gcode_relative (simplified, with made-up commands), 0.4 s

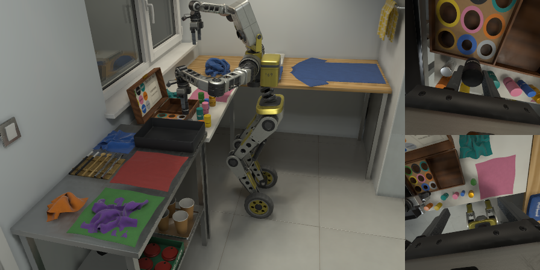R 403 0 434, 0 0 -100, 0 -100 0, 110. L 402 337 132, -1 0 -100, 0 -100 0, 41. Base. Camera -242 2148 959, 25 -84 -48, -96 -26 -5

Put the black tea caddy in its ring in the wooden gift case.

T2 G91 G1 X78.0 Y11.5 Z-2.9 A0.0 B0.0 C0.0 S31.8
